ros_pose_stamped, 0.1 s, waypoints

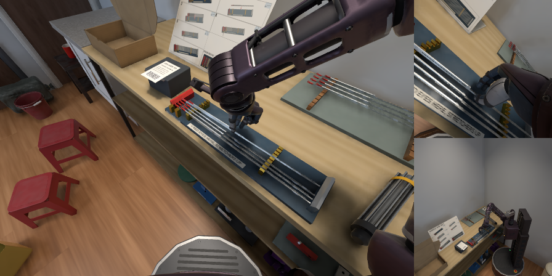R 434 -67 806, -8 6 -100, 76 -64 -10, 14, tips 12 26 104, 20 52 106, 5 52 105, -9 34 55, -18 33 50. Base. Head 2 52. Camera 126 2 1146, 62 2 -79, 4 -100 0
pose: {position: {x: 0.4343, y: -0.0666, z: 0.8064}, orientation: {x: -0.906, y: -0.421, z: 0.022, w: 0.043}}
gripper: {position: 0.0139}
thumb: {thumb_x: 0.0123, thumb_y: 0.0258, thumb_z: 0.1042}
index: {index_x: 0.0202, index_y: 0.0522, index_z: 0.1056}
middle: {middle_x: 0.0055, middle_y: 0.0525, middle_z: 0.1053}
ring: {ring_x: -0.0086, ring_y: 0.0339, ring_z: 0.0552}
little: {little_x: -0.0176, little_y: 0.0330, little_z: 0.0499}
base: {forward: 0.0000, left: 0.0000, turn_left: 0.000}
head: {pan: 0.036, tilt: 0.907}

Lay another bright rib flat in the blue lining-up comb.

pose: {position: {x: 0.4373, y: -0.0690, z: 0.8015}, orientation: {x: -0.899, y: -0.418, z: 0.056, w: 0.119}}
gripper: {position: 0.0152}
thumb: {thumb_x: 0.0126, thumb_y: 0.0251, thumb_z: 0.1041}
ring: {ring_x: -0.0087, ring_y: 0.0340, ring_z: 0.0543}
little: {little_x: -0.0180, little_y: 0.0330, little_z: 0.0492}
base: {forward: 0.0001, left: 0.0002, turn_left: 0.000}
